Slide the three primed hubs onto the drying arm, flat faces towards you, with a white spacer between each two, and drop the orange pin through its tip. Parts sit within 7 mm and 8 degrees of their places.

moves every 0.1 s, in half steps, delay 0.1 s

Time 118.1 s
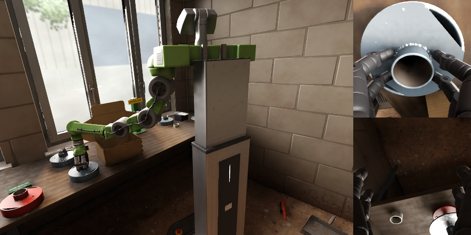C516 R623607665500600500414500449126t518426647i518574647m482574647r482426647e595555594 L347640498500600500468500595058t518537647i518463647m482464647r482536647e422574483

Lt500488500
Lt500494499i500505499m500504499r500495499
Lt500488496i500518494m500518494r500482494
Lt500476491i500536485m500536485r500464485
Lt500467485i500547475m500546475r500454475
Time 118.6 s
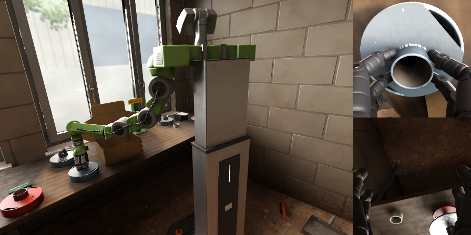C516 R623607665500600500414500449126t518426647i518574647m482574647r482426647e595555594 L346641498500600500468500595042t519529647i518471647m482472646r482529647e422574483

Lt499469486m500544477r500455476
Li500545476
Lr500456477
Li500545477
hold
hold
L499494498
L499492498
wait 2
L499472498
L499450498
L497420499
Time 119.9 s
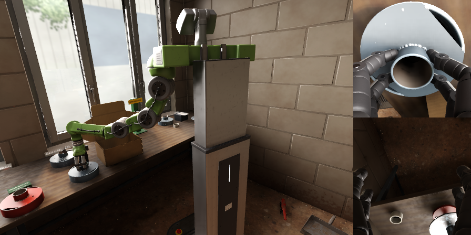C516 R623607665500600500414500449126t518426647i518574647m482574647r482426647e595555594 L347640498501600500469501595039t519527646i518472646m482474646r482527646e422574483

L503388501
L511378507500498506500
L517382516499494511500
L529392525498492515500
L536392535498488521500
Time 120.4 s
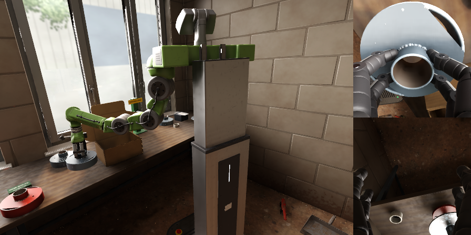C516 R623606665500600500414500449126t518426647i518574647m482574647r482426647e595555594 L348618499497600499467499594039t519527646i518472646m482474646r482527646e425569483

L549396543499486525500
L557400549501484529500
L562406552504484532500
L565414553506484534500
L569424554510484532500
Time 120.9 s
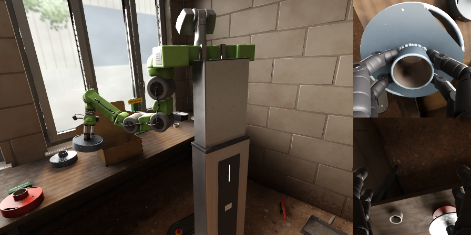C516 R623607665500600500414500449126t518426647i518574647m482574647r482426647e595555594 L360595511473596498456490589038t519527646i518472646m482474646r482527646e440571487

L573432553514486531500
L575438552516488533500
L575444552518490532500i501545476m501543477r501456477
L577452552522492531500
L579456551524494530500i501545476m501543477r501456477
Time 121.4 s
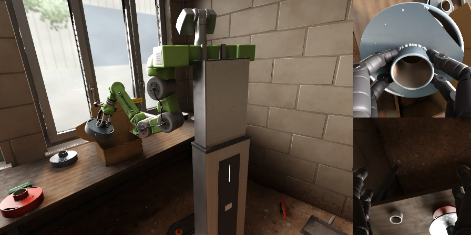C516 R623607665500600500414500449126t518426647i518574647m482574647r482426647e595555594 L377580525447585504452465580038t519526646i518472646m482474646r482527646e457578488

L578460549526496530500i501545476m501543477r501457477
L576466548526496530500i501545477m501543478r501457478
L577472547527498527500i501545477m501543478r501457478
L579476547529500527500i501545477m501543478r501457478
L581480544531502524500i501545477m501543478r501457478
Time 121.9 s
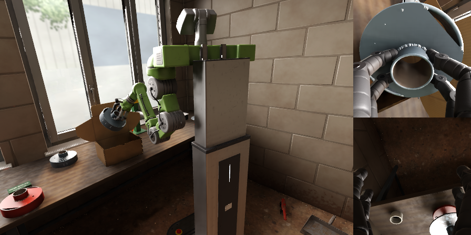C516 R623607665500600500414500449126t518426647i518574647m482574647r482426647e595555594 L395573538428567517460440569038t519526646i518472646m482473646r482527646e472589485

L583488543532504523500i502545477m502544478r502457478
L583496539532506522500i502545477m502544478r502457478
L585502536533508519500i502545477m502544478r502457478
L584510535533510517500i502545476m502544477r502457477
L583518533534512517500i502545476m502544477r502458477
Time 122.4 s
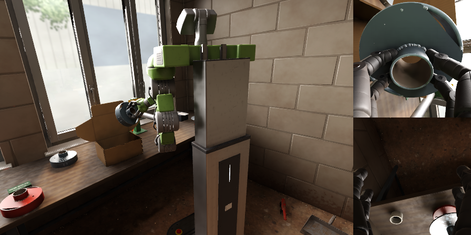C516 R623607665500600500414500449126t518426647i518574647m482574647r482426647e595555594 L419572553418543537477415547038t519525645i518471646m482473646r482526646e480597473

L584528528534516515500i502545476m502544477r502458477
L583534524533518513500i502546476m502544477r502458477
L582540521533518513500i502546476m502545477r502458478
L579542519533518511500i502546476m502545477r502459478
L573540519531518511500i502546476m502545477r502459478
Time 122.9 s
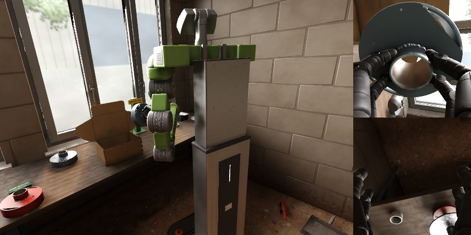C516 R623607665500600500414500449126t518426647i518574647m482574647r482426647e595555594 L439579561420522556490403524038t519525645i518471646m482472646r482525646e478601456

L564532518526516511500i502546476m502545477r502459478
L550524512521512508500i502546476m502545477r502459478
L531514507515508508500i502546476m502545477r502459478
L515504502t498473488i502546476m502545477r502459478
L504494499i502546476m502545477r502459478
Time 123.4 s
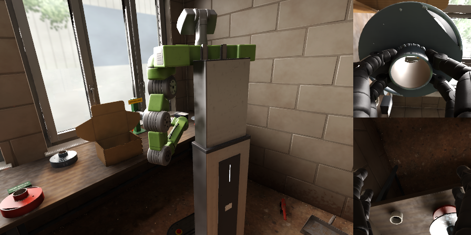C516 R623607666500600500414500449126t518426647i518574647m482574647r482426647e595555594 L457590567428502570498400501038t519524645i518470646m482472646r482525646e473602452

Li502546476m502545477r502459478
Li502546476m502545477r502459478
L501494497i502546476m502545477r502459478
L510502512i502546476m502545477r502459478
L522512529505500503500i502546476m502545477r502459478
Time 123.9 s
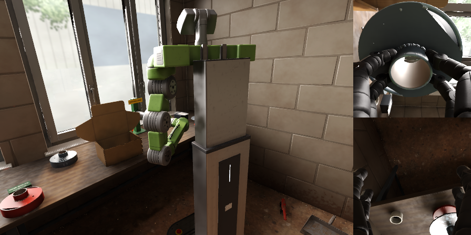C516 R623607665500600500414500449126t518426647i518574647m482574647r482426647e595555594 L458590567428501570499400501038t519525645i518470646m482472646r482525646e473602453

L535524552i502546476m502545477r502459478
L547534569i502546476m502545477r502459478
L552540580503500503500t499472487i500546477
L550540579
L535530571
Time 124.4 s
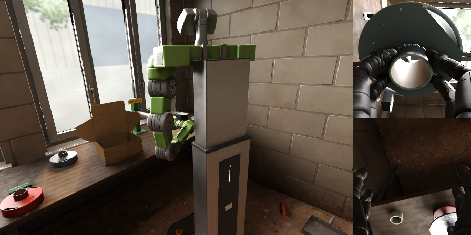C516 R623607666500600500414500449126t518426647i518574647m482574647r482426647e595555594 L469601585428500569500400499038t519524645i518470646m482472646r482525646e480605469

L515520560
L491508547
L476496531
L471490522
L472490519
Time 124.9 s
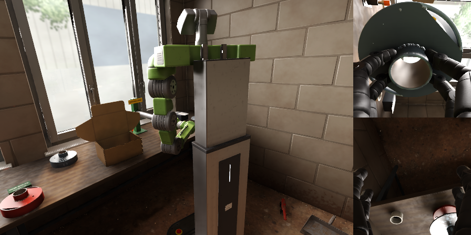C516 R623607666500600500414500449126t518426647i518574647m482574647r482426647e595556594 L469606599428500570500400499038t520524645i518470646m482472646r482525646e486604483

L474490518
L475490520
L468490527
L461492531
L455490537
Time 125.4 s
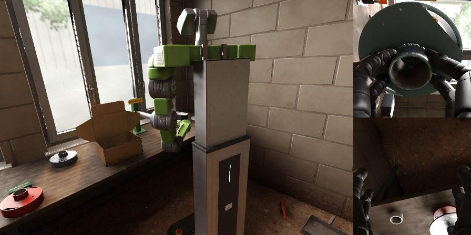C516 R623607666500600500414500449126t518426647i518574647m482574647r482426647e595555594 L462606607428500570500400499038t520524645i518470646m482472646r482525646e486603487

L450492541
L449490543
L452492542
L460492533
L470492524
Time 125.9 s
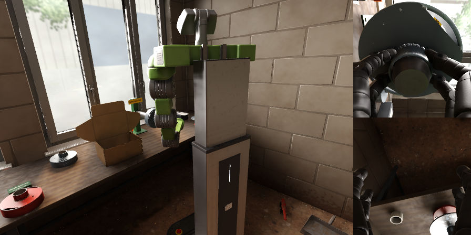C516 R623607666500600500414500449126t518426647i518574647m482574647r482426647e595555594 L450606618428499570500400499038t520524645i518470646m482472646r482525646e484601497

L483492512
hold
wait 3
L500490494
L501490491
L501492491503500503500
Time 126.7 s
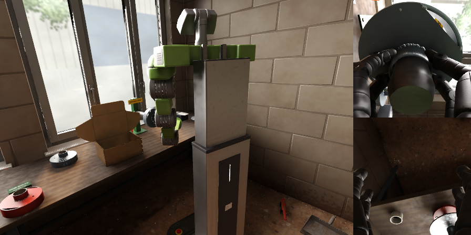C516 R623607666500600500414500449126t518426647i518574647m482574647r482426647e595556594 L446606622428500570500400499038t520524645i518470646m482472646r482525646e484600501

hold
hold
L498496494t499479491i500537485m500536485r500467485
Lt500493498i500514497m500513497r500488497
Lt500501500i500500501m500500501r500500501
Li500500501m500499500r500501500
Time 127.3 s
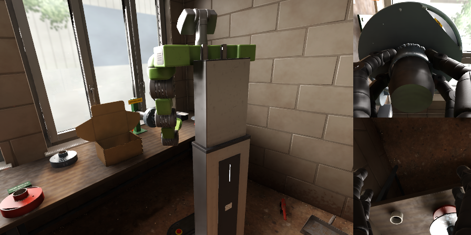C516 R623607666500600500414500449126t518426647i518574647m482574647r482426647e595556594 L447606621429499570500400499039t520524645i518469646m482471646r482525646e484600500

Lt500502500i500501500r500502500
Lt500503500i500502499m500501499r500503499
Lt500507501i500499499m500499500r500508500
Lt499510501i500496499m500496500r500511500
Lt499509501m500496500
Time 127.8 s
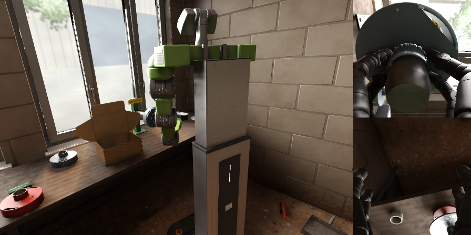C516 R623607665500600500414500449126t518426647i518574647m482574647r482426647e595555594 L446605621428498570501400498049t520528645i518463647m482464646r482529646e484600500

Li500497500m500496500
Rt500503500i500498500m500498500r500502500 L502502493t499503501r500503501
R505500490500498500500t500508500i500492500m500492500r500508500 L514502483t499505500i500498500m500497500r500505500
R511502482500494500500t500512500i500488500m500488500r500512500 L527500471r500504500
R518506469500490500500t500510500i500489500m500489500r500511500 L543498455t500503500i500499500m500499500r500503500
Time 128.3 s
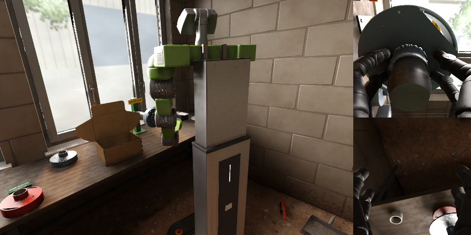C516 R624607665500600500415500448124t518430647i518570647m482570647r482430647e595556594 L447605620428498570501400498064t518539647i518459646m482459647r482539647e484601499

R525506459500488500500t500507500i500489500m500489500r500511500 L556498443
R531510451500484500500t500505500i500489500m500489500r500511500 L560498437
R535514445500482500500t500505500i500489500m500489500r500511500 L553498435499500498500
R537516444500480500500t500506500i500489500m500489500r500511500 L518498430492498494500
R537516444500480500500t500507500i500496500m500496500r500504500 L477496426487496492500
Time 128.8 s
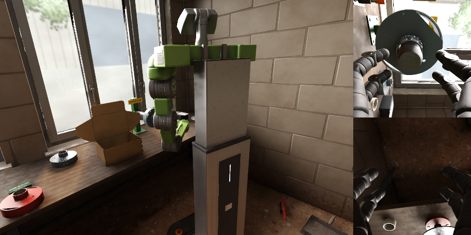C516 R630610656500600500421500439095t518443647i518553647m482553647r482447647e598565587 L460605607429498570501400499068t518542647i518458646m482458647r482541646e485603487

R535514445500480500500t500508500i500496500m500496500r500504500 L443492425482494489500
R537514443500480500500t500509500i500496500m500496500r500504500 L426492429479492486500
R537514444500482500500t500501500i500493500m500493500r500507500 L418492433479492486500
R539516444500482500500t500512499i500476496m500476496r500524496 L418492433479494486500
R538516446500480500500t500501500i500500499m500500499r500500499 L418492433479494486500
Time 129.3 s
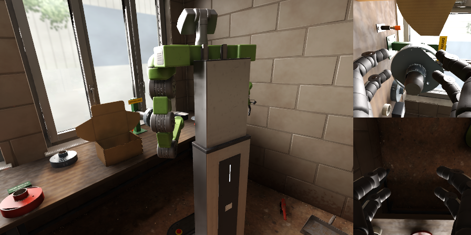C516 R640615642500600500434500425074t518454647i518544647m482544647r482456647e601574578 L449604589427516566490401514068t518542647i518458646m482458647r482541646e481604470

R537516444500480500500t500503500i500501500m500501500r500499500 L418492433479492488500
R537514444500482500500t500497500i500512501m500512501r500488501 L418492433477492488500
R539514444499482498500 L418494433477492486500
R537516444497480499500m500504500r500496500 L418494433477492486500
R538516446500480500500 L418494433477492486500
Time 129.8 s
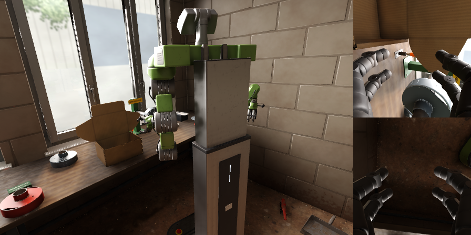C516 R652620626500600501449500414068t518457647i518541646m482541646r482459646e605580569 L425603569427541555475409534068t518542647i518458646m482458647r482541646e482601462

R536516449500482500500 L418494433477492486500
R533514452500484500500 L418494433477492488500
R527510460500486500500 L417492434477492488500
R521508466500488500500 L417494436477492486500
R515506474499492498500 L417494436477492486500
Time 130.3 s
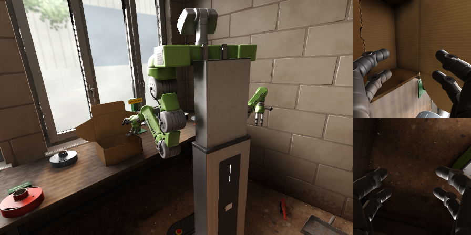C516 R661624613499600500464500407070t518457647i518543646m482542646r482458646e608582562 L403602551430559540462422550068t518542647i518458646m482458647r482541646e483599468

R509502482499494498500 L419494435477494488500
R505500490 L425494440478494490500
L433494446480494489500
R499498498 L450496459485494492500
L468496472490496495500
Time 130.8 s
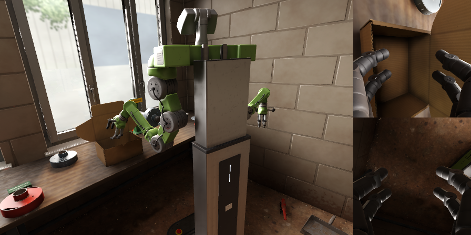C516 R664625609500600500469500405071t518457647i518543646m482542646r482458646e608583560 L383601535437573524451438562068t518542647i518458646m482458647r482541646e473596478

L485498484
hold
hold
hold
hold
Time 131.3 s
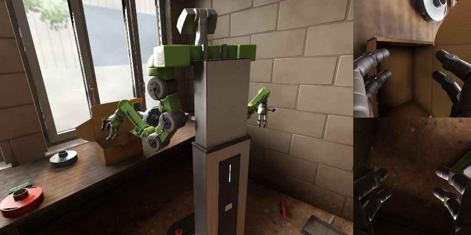C516 R664625610500600500469500405071t518457647i518543646m482542646r482458646e608583560 L379601532438576519449442564068t518542647i518458646m482458647r482541646e469594480

hold
R499496496 L498504501
L499504503
R499496496
hold
L499500496
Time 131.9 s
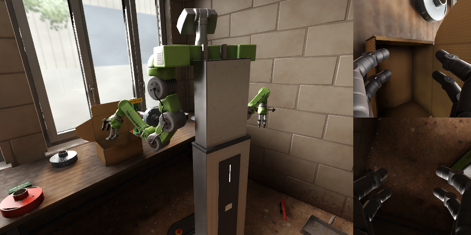C516 R664625609500600500469500405071t518457647i518543646m482542646r482458646e608583560 L378602532438576519449442563068t518542647i518458646m482458647r482541646e469594480

hold
B500498502
B500493507
B499486515
B498478524
B498471532
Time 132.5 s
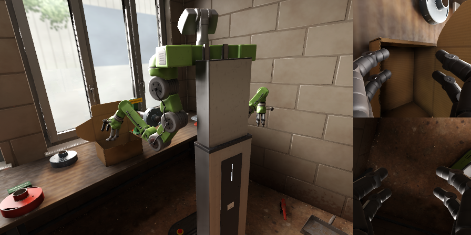C516 R662624615500600500472500404071t518457647i518543646m482542646r482458646e609583563 L380602529438576518447442562068t518542647i518458646m482458647r482541646e472594480

B499464539
B499458545
B499452552
B499448557
B499445561
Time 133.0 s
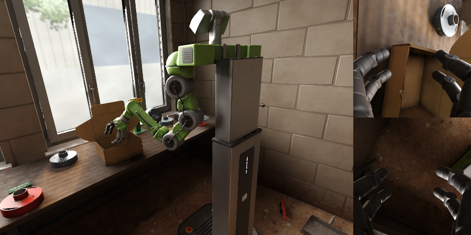C516 R658625642500600500486500401071t518457647i518543646m482542646r482458646e613583584 L391602516435576508439442554068t518542647i518458646m482458647r482541646e490594481

B499442564
B499440566
B499438568
B499438568
B499439567
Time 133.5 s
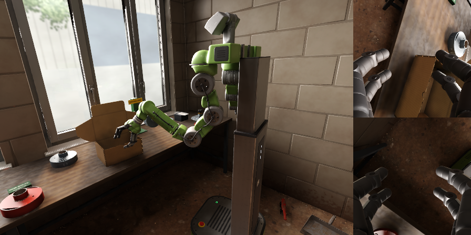C516 R640625689500600500512500401071t518457647i518543646m482542646r482458646e612583617 L415601497435576491427442535068t518542647i518458646m482458647r482541646e517594488

B499441564
B499444562
B499448558
B499452553
B499457546
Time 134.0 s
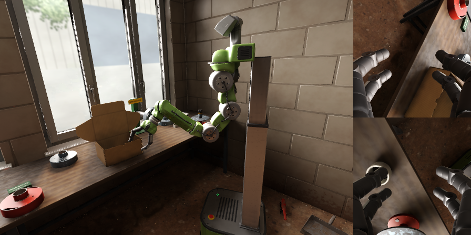C516 R614625725500600500535500406071t518457647i518543646m482542646r482458646e603583649 L440601486439576476421442518068t518542647i518458646m482458647r482541646e541595501

B499463540
B498470533
B498477526
B499484518
B500491510
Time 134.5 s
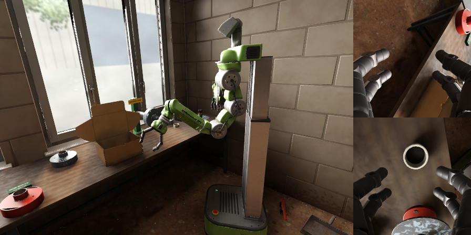C516 R596625742500600500547500412071t518457647i518543646m482542646r482458646e594583666 L454601483443576469419442507068t518542647i518458646m482458647r482541646e554595511

hold
hold
hold
hold
hold
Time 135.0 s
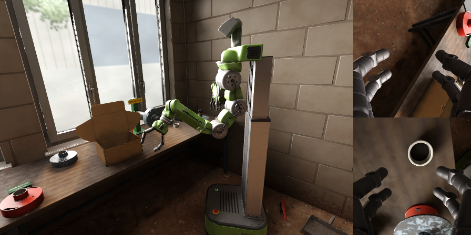C516 R595625742500600500548500412071t518457647i518543646m482542646r482458646e593583669 L455602482443576468419442506068t518542647i518458646m482458647r482541646e556595513

hold
hold
hold
hold
hold
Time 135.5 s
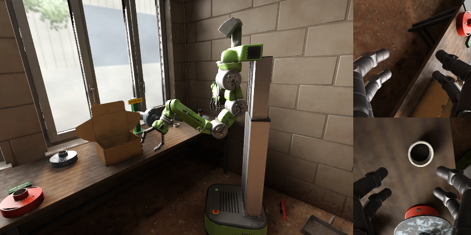C516 R595625743500600500548500412071t518457647i518543646m482542646r482458646e593583669 L455602482443576468419442506068t518542647i518458646m482458647r482541646e556594513

R510518497
R519540494500502500500
R529560491500504500500
R534572489501506502500
R529574491
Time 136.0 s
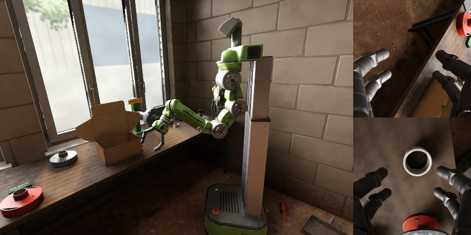C516 R598633742500600499546499411071t518457647i518543646m482542646r482458646e594585667 L455602482443576468419442506068t518542647i518458646m482458647r482541646e556594513

R519566494502502499500t500503500i500497500m500497500r500503500
R511552495t500504500i500493500m500493500r500507500
R503538497t500514498i500479497m500479497r500521497
R499520498t500503500i500495500m500495500r500505500
Rt500497500i500505501m500506501r500494501
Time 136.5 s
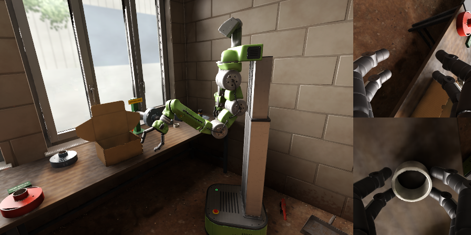C516 R603650741500600499545500410049t518466646i518531645m482530645r482469645e596588664 L455602482443576468419442506068t518542647i518458646m482458647r482541646e556594513

R501500497i500510501m500511501r500490501
Rt500504500i500497500m500497500r500503500
Rt500511500i500488500m500488500r500512500
Rt500512500
Rt500508500
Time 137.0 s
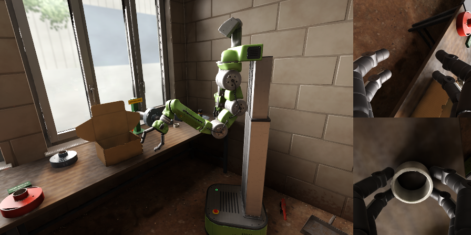C516 R603651741500600500545500410047t518468647i518531647m482531647r482469647e596588664 L455602482443576468419442506068t518542647i518458646m482458647r482541646e556594513

Rt500511497i500483495m500483495r500517495
Rt500523491i500465485m500465485r500534486
Rt500533485i500453475m500454475r500545476
Rt500532486i500455477m500455477
hold
Rt499530487m500457479r500544478
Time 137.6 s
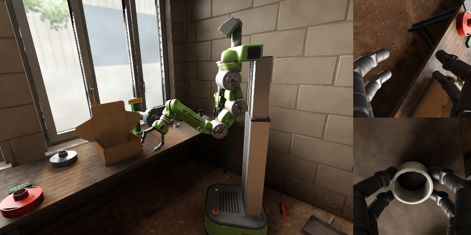C516 R603651741500600500545500410041t520472646i518529646m482528646r482472646e596588664 L455602482443576468419442506068t518542647i518458646m482458647r482541646e556594513

Rm500457478
R502494499
R502478499
R501456497
R499434496
R493416492502500499500
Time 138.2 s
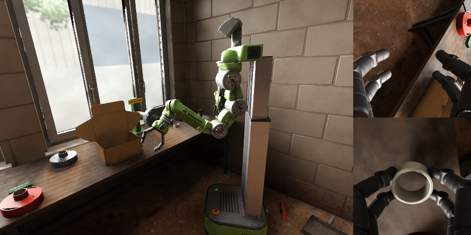C516 R603644741500600500545500410041t520472646i518529646m482528646r482472646e596588664 L455602482443576468419442506068t518542647i518458646m482458647r482541646e556594513

R484410482507498496500
R471414467512498492500
R454424454519496486500
R438436442524494482500
R431444432528494481500
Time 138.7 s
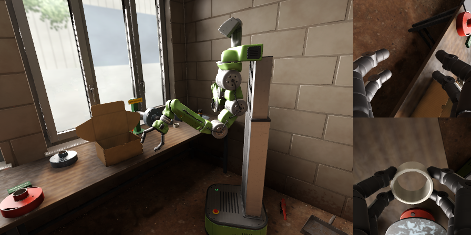C516 R596624735506599511546506412041t520472646i518529646m482528646r482472646e592591657 L456601482443576468419442506068t518542647i518458646m482458647r482541646e556594513

R429450428528496481500
R429454428526496482500
R427458428525496486500
R427460426524496490500
R426464425524496495500
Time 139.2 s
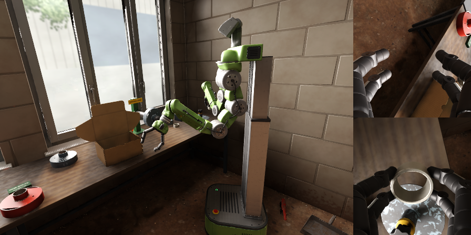C516 R576610716522590538553522418041t520472646i518529646m482528646r482472646e583599636 L455602482443576468419442506068t518542647i518458646m482458647r482541646e556594513

R428468424523494499500
R428470424521494502500
R428472424518494505500t498530487i501455478m501457479r501543478
R426474425518496509500i501455478m501457479r501543478e506506467
R426476423518494511500i501455478m501457479r501543478e506506473
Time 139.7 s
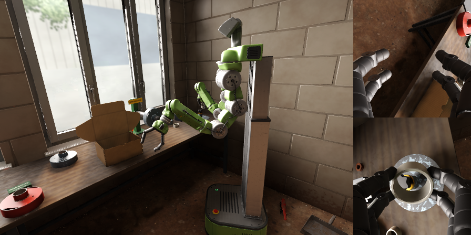C516 R556601696519580557556539427042t519472646i518529646m482528646r482472646e583602620 L455602482443576468419442506068t518542647i518458646m482458647r482541646e556594513

R428478422517494514500i501456478m501456479r501543478e507504477
R428478422515494516500i501456478m501456479r501543478e505500482
R428480422515494516500i501456478m501456479r501543478e500500485
R428482422515492516500i501456478m501456478r501543478
R428484422515492516500i501456478m501456478r501543478
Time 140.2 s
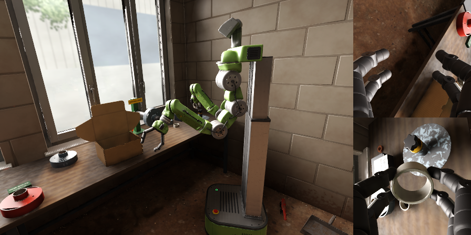C516 R537595678507572569554555436042t519472646i518529646m482528646r482472646e585602614 L455602482443576468419442506068t518542647i518458646m482458647r482541646e555595513

R428486422514490519500i501456478m501456479r501543478
R427490420515490521500i501456478m501456479r501543478
R427494420515488521500i501456478m501456479r501543478
R429498420513486521500i501456478m501456478r501543478
R429502420513484523500i501456478m501456478r501543478
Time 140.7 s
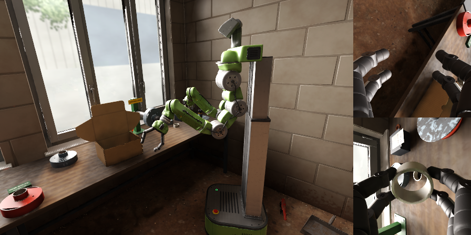C516 R515591655488560579547574452042t519472646i518529646m482528646r482472646e582603611 L455602482443576468419442506068t518542647i518458646m482458647r482541646e555595513

R431506419514482525500i501456478m502456479r501543478
R431512419513480527500i502456478m502456479r502543478
R433518418513478527500i502456478m502456479r502543478
R435522420515476527500i502456478m502456479r502543478
R438526421515476527500i502456478m502456479r502543478
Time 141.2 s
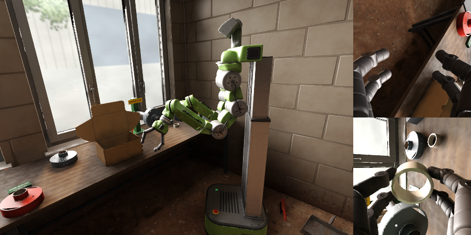C516 R498593636465546582536587467042t519472646i518529646m482528646r482472646e581605608 L455602482443576468419442506068t518542647i518458646m482458647r482541646e555595513

R438528423515476529500i502456478m502456479r502543478
R441528424515476529500i502456478m502456479r502543478
R440530422515476529500i502456478m502456479r502543478
R441530424517478528500i502456478m502456479r502543478
R443528430517480526500i502456478m502456479r502543478
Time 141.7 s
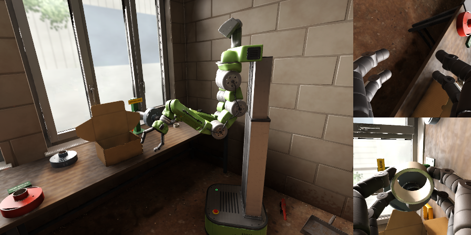C516 R479601614439519577516598488042t519472646i518529646m482528646r482472646e581606606 L455602482443576468419442506068t518542647i518458646m482458647r482541646e555595513

R449524438515482522500i502456478m502456479r502543478
R462518453512486517500i502456478m502456479r502543478
R475512468508490512500i502456478m502456479r502543478
R488506483i502456478m502456479r502543478
R498502494501496502500i502456478m502456479r502543478
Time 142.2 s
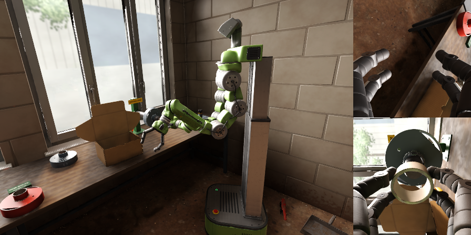C516 R468605601430500571500600500042t519472646i518529646m482528646r482472646e576605601 L455602482443576468419442506068t518542647i518458646m482458647r482541646e555595513

Ri502456478m502456479r502543478
Ri502456478m502456479r502543478
Ri502456478m502456479r502543478
Ri502456478m502456479r502543478
R503500503i502456478m502456479r502543478
R504500505i502456478m502456479r502543478
Ri502456478m502456479r502543478
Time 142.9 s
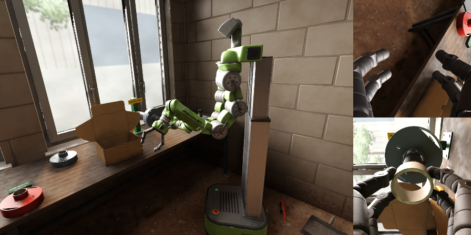C516 R467605601428500570500600500042t519472646i518529646m482528646r482472646e576605601 L455602482443576468419442506068t518542647i518458646m482458647r482541646e555595513

Ri502456478m502456479r502543478
Ri502456478m502456479r502543478
Ri502455478m502456479r502543478
R496500508i502455478m502456479r502543478
R486502517499502498500i502456478m502456479r502543478
R478504524497502499500i502456478m502456479r502543478
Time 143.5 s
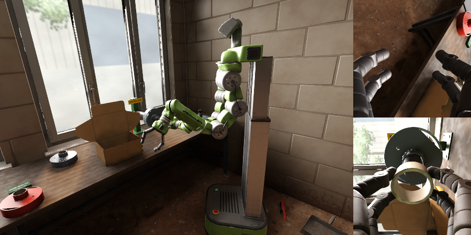C516 R467605602429500570500600500042t519472646i518529646m482528646r482472646e576605601 L455602482443576468419442506068t518542647i518458646m482458647r482541646e555595513

R477502526i502456478m502456479r502543478
R477500526i502455478m502456479r502543478
R478500524i502455478m502456479r502543478
R480498523i502456478m502456479r502543478
R480498523i502456478m502456479r502543478
